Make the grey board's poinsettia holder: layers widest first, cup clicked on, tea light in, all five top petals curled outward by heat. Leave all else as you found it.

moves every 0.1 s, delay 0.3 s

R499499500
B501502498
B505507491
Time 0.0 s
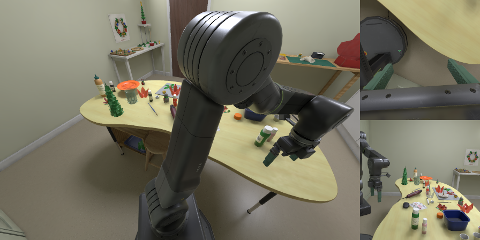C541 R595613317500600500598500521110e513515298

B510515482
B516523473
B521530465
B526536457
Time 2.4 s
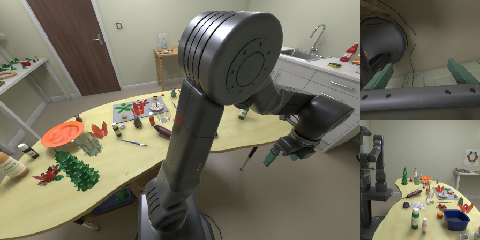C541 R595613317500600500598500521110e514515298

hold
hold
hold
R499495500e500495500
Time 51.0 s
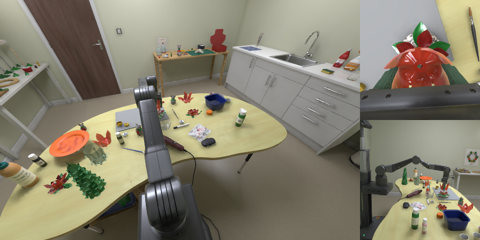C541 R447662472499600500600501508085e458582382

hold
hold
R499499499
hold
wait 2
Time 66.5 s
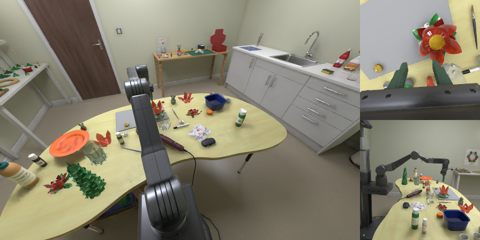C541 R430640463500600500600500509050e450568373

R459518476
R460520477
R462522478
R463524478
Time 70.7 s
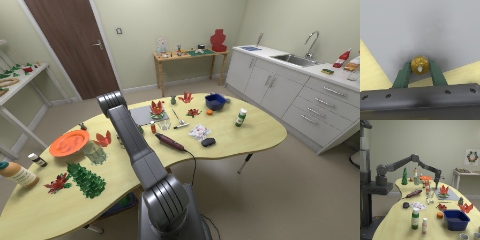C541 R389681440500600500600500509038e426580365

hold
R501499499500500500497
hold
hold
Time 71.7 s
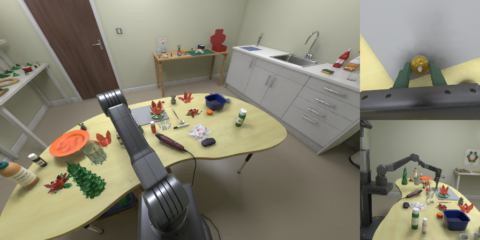C541 R391674441500600500600500509036e429575365

R537469519
R539471520
R540474521
R541476521
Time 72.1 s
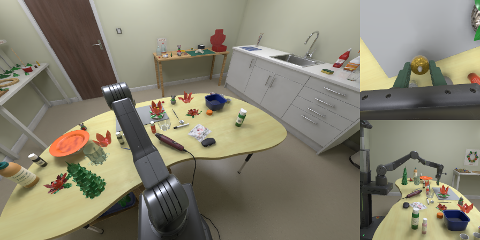C541 R404658448500600500600500509036e438569367

R542479521
R543482522
R544487523
R544492523
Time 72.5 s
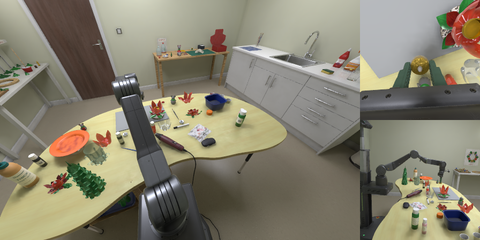C541 R421648458500600500600500509036e447567371

R539501520
R532510516
R521520510
R512526505
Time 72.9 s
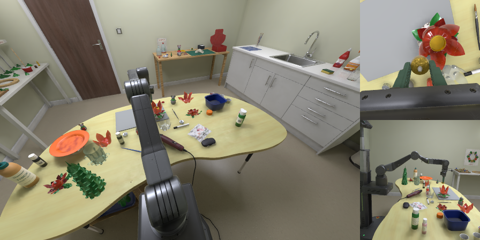C541 R439643468500600500600500509036e456573378

R505528501
R501523500
R500513499
R500504499
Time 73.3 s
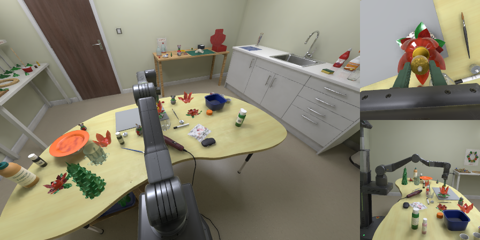C541 R447653472500600500600500509036e458579381

hold
hold
hold
hold
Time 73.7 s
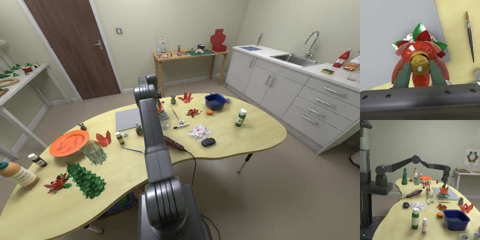C541 R447658472500600500600500509036e458580382

R500499498
R499499498
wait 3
R501503500
R501508500
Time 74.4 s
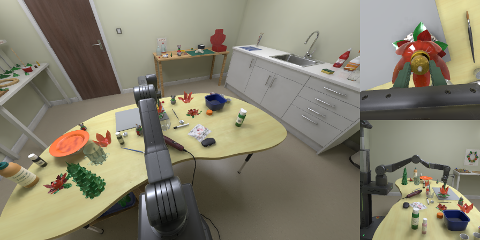C541 R447658472500600500600500509036e458580382

R501510500
R500509499
R500506499
hold
hold
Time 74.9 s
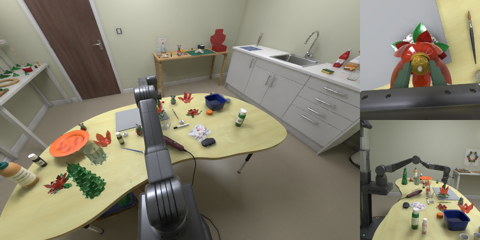C541 R447661472500600500600500509036e458582382

R501499499500500500512
hold
hold
R500499499
hold
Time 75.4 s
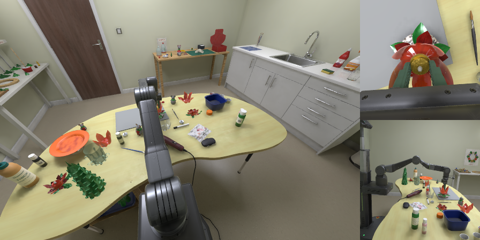C541 R447662472500600500600500509036e458582383

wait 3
R500485499
R501470498
R502457495501503500500
R504454491500506500500
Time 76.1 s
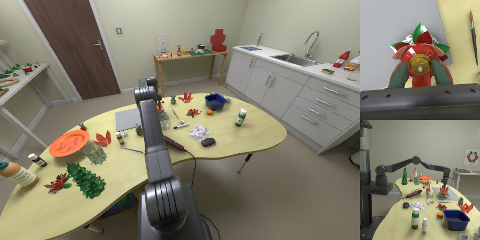C541 R447662472500600500600500509048e458582382

R508455482500507500500
R514462473500507500500
R518471464500507500500
R521481458500507500500
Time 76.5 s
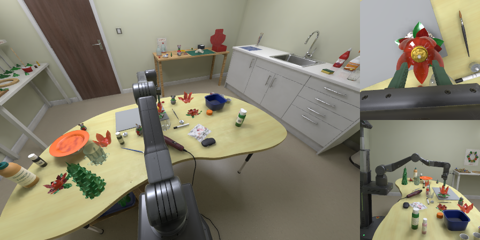C541 R448644470500600500600500503048e460569377

R522490455500508500500
R523495453499508500500
R522501453499507500500
R522504454500507500500
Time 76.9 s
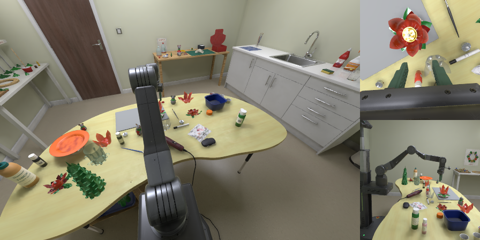C541 R456634454500600501600500493048e465547363

R522507454500508500500
R523510454499508500500
R522512455499508500500
R521514455500507500500
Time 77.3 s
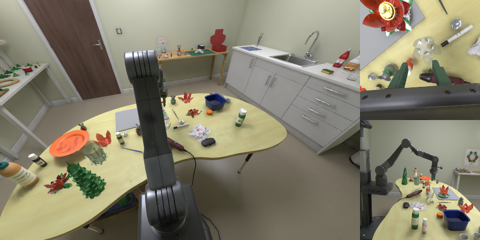C541 R466635435500600501598500482048e471534350

R521515455500507500500
R521517456500508500500
R521519458499508500500
R520521458499507500500
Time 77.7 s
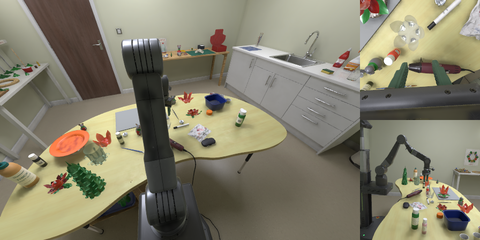C541 R475641416500600501596501471048e476526340

R520523459500507500500
R518525462500507500500
R513524472500506499500
R508520482500505499500
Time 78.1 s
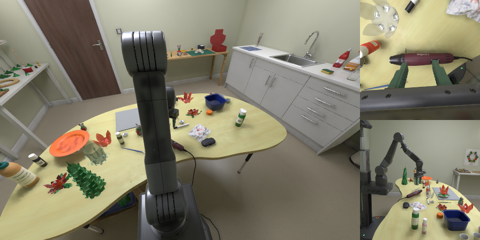C541 R484649398499600500592501460048e479523335

R504511491
hold
R500500499
hold
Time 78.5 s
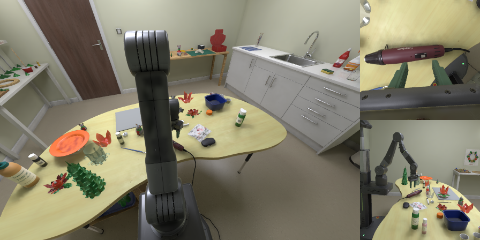C541 R489659387500600500588500452048e480524336

hold
hold
hold
R500500500
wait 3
R497510500501500503500
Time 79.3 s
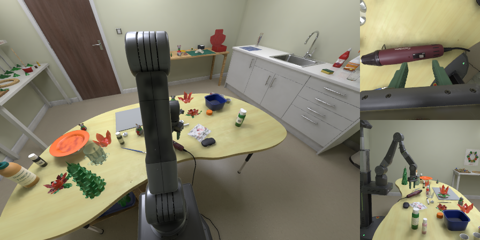C541 R489659388500600500588500452048e480524337

R494520502502501505500
R494524503503501505500
R495523502503500504500
R497518501502500503500
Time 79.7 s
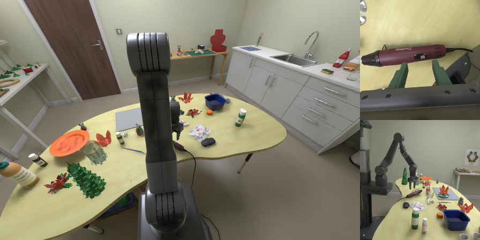C541 R488664388496600502587504452048e480526340

R499513500
R500509499
R500507499
R500506499
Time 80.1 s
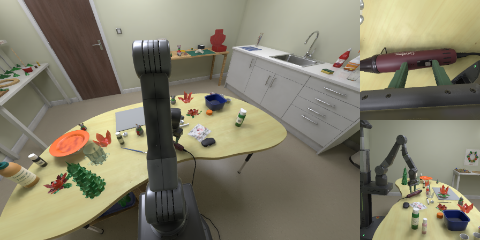C541 R486672389492600504587509452048e480530347

hold
hold
R500506499499500498493
hold
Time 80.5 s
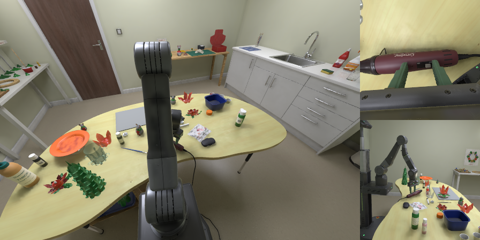C541 R486673389491599506587511452048e480531348

hold
hold
hold
hold
R500506498498500498493
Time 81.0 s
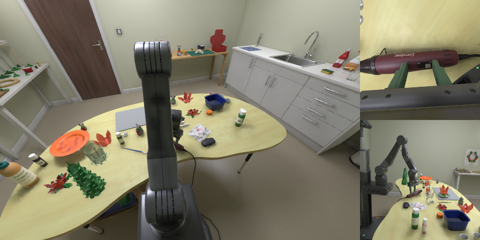C541 R486673390490599506587511452043e480531348

hold
R500506498498500498494
hold
R499506498
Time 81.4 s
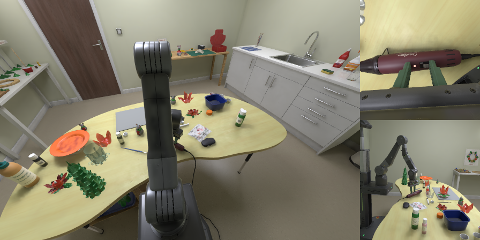C541 R486673390490599506587511452036e480531348

hold
R499506499
R499506499498500498506
R500502498498500498531
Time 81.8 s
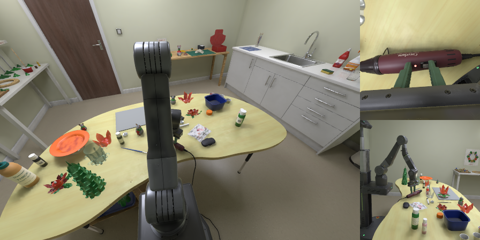C541 R485672390491599506587511452034e479531348

R502497497
R508491494499500499500
R515487490501500501500
R519487488502500503500
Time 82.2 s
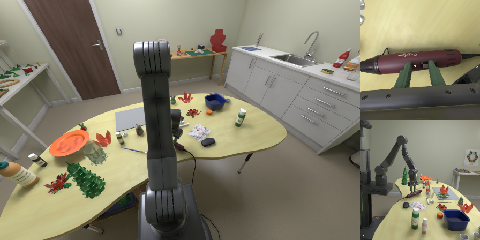C541 R486672389491600505587510452030e480530347

R519489489
R513492492502489501500
R506496496504468499500
R501499499506453497500
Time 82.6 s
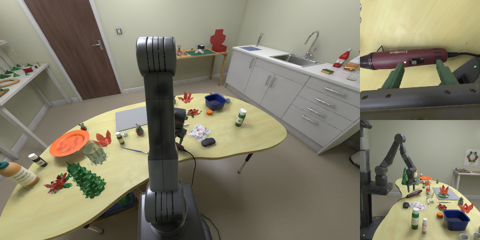C541 R493667385489599506587513452065e485526342

R500500500507448496500
R499500499507448496500
R500500499506448496500
R500499499506448496500
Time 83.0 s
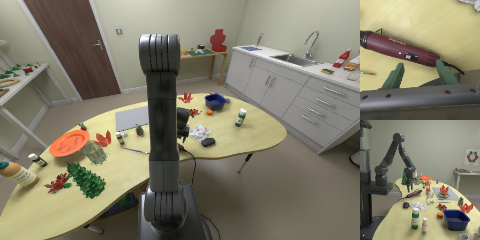C541 R495666385488599507599512510065e486526340

R500499500507448496500
R500500499505459497500
R500500499502479499500
hold
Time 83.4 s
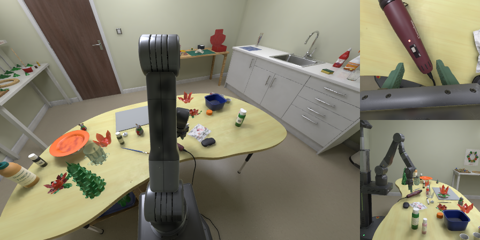C541 R495666385488599507564502577065e486526340

hold
hold
R498512499
R496524500501499499500
R496530501
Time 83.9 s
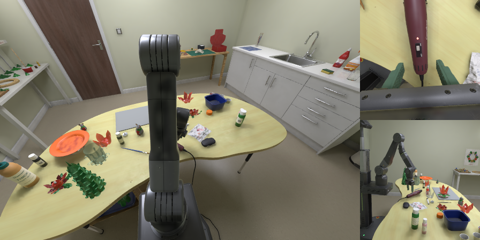C541 R495666385488599506548501588065e486526341

R496528501
R497526501
R498522501
R499513500
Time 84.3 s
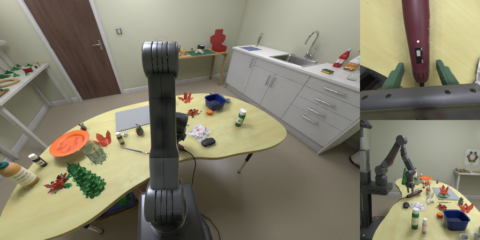C541 R493678385488599507548500588065e485533351

R499504499
hold
R500499499500500500460
R500499499500500500460
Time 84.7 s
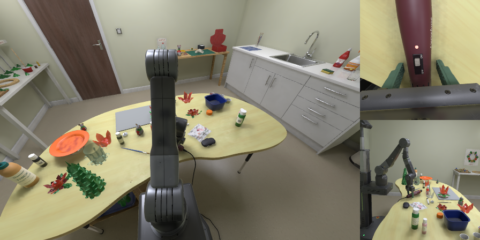C541 R492684385488599507548500588065e485537357

R500499499500500500460
hold
R500500499500500500460
R500500499500500500490
R500500499500500500490
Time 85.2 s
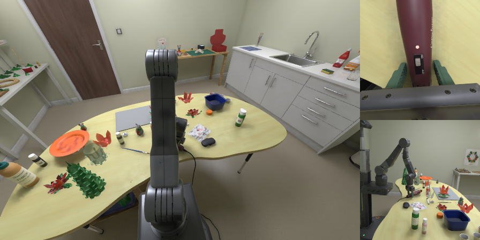C541 R492684385488599507548500588040e485537357

R500500499500500500490
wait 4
R502486502500501500500
R504471505
R510459509499501499500
R516454513499500498500
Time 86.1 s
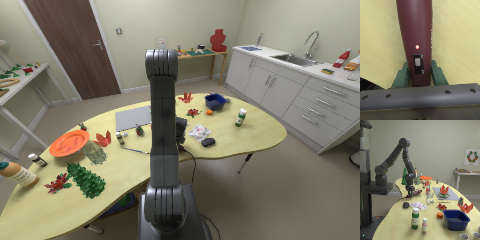C541 R493682385488599506548500588040e485536355

R521453518499499497500
R523456521498499496500
R525461525498499496500
R525465528498498496500
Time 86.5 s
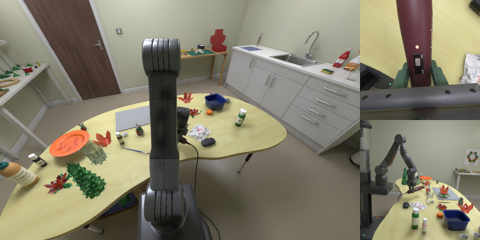C541 R499664391491599505548500588040e488527342

R526469532498498495500
R524473537498498494500
R521478541497498494500
R517483545497498494500
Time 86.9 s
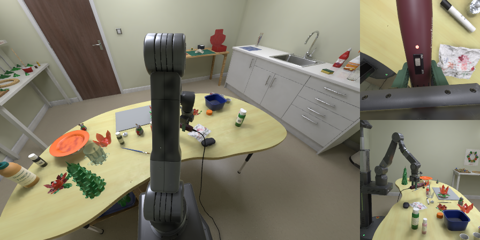C541 R510649404498600501546500589040e491525340

R511489548498498494500
R506496549498498494500
R502507547498498494500
R500517544498498495500
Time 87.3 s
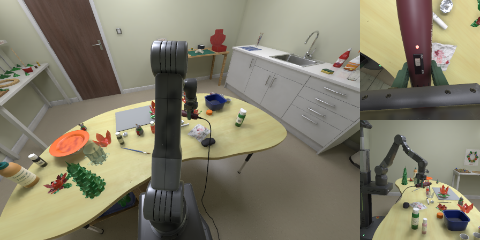C541 R517642423507600496543500590040e492533351

R496522534499498496500
R493521524500499497500
R487516514
R484512509
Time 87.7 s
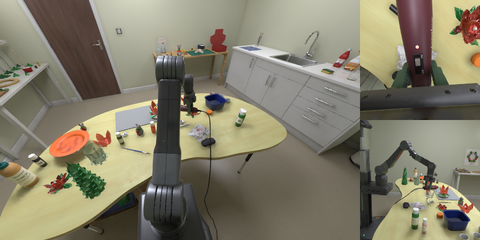C541 R518648441515599493541501591040e490547366

R488506505
R495501501
hold
hold
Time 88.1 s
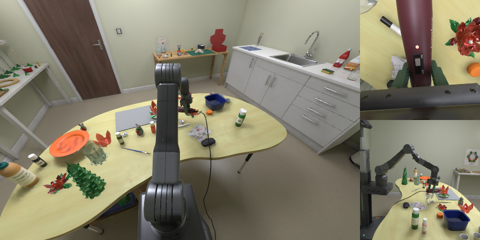C541 R512654446516598493541500591040e487552371

hold
hold
hold
hold
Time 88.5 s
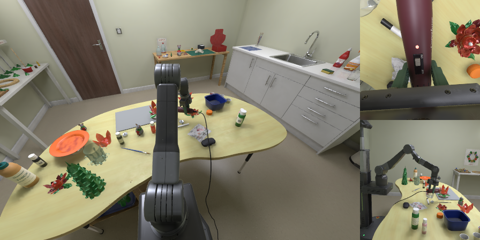C541 R512654446516598493541500591040e487552371

hold
hold
hold
hold
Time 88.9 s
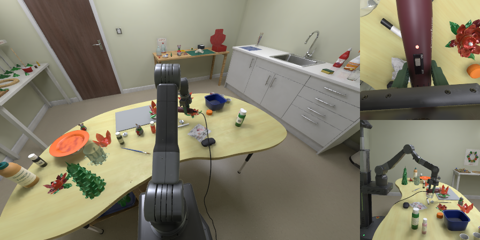C541 R512654446516598493541500591040e487552371

hold
hold
hold
hold
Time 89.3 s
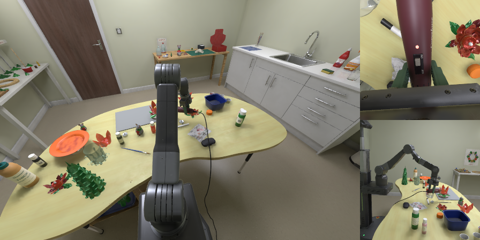C541 R512654446516598493541500591040e487552371

hold
R500498499
R501498499
R502498498
R502498498
R503499498
R503499498
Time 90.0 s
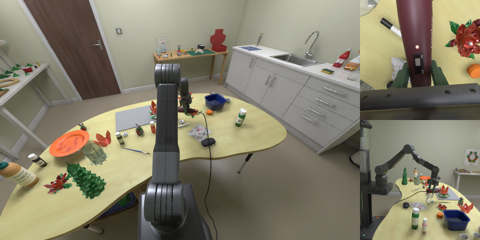C541 R513654446516598493541500591040e487552370

R503498497
R503498497
R503498498
R503498498
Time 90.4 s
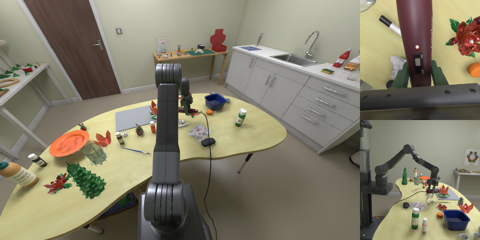C541 R514654445516598493541500591040e488552370

R503498498
R503499498
R502499498
R502499498
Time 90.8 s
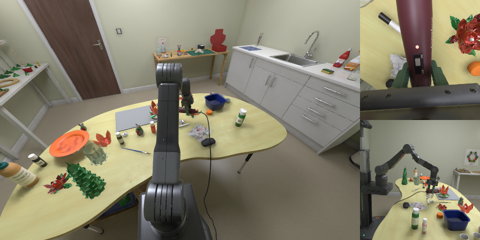C541 R516654445516598493541500591040e489552370

R502498499
R501498499
R501499499
hold
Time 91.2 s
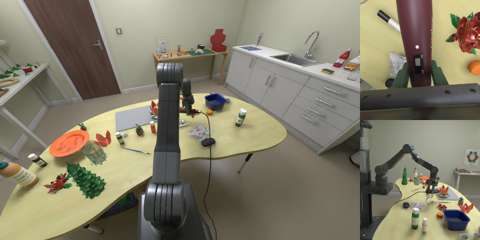C541 R517654445516598493541500591040e489552370

hold
R500499499
R501499498
hold
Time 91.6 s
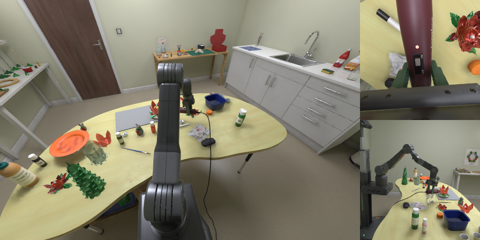C541 R518655445516598493541500591040e490552370

hold
R500499499
hold
R500500499
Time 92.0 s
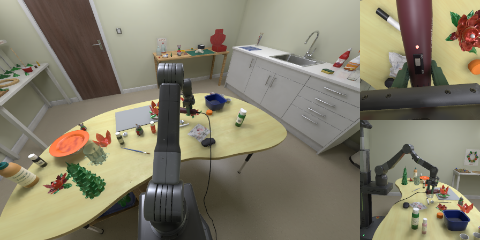C541 R518655444516598493541500591040e490552370

hold
R500499499
hold
hold
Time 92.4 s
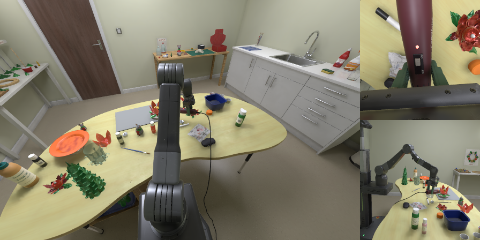C541 R518655444516598493541500591040e490552370

hold
hold
hold
hold
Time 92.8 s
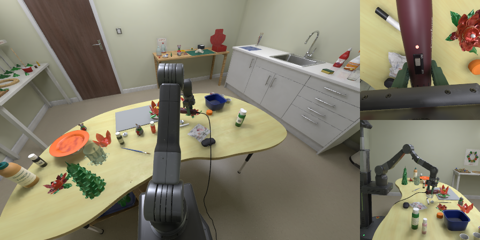C541 R518655444516598493541500591040e490552370

R499498499
hold
hold
hold
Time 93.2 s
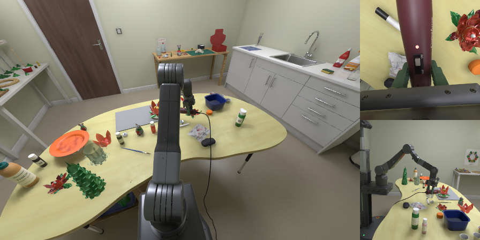C541 R518655444516598493541500591040e490552370

hold
hold
R508493495
R516487490501499501500
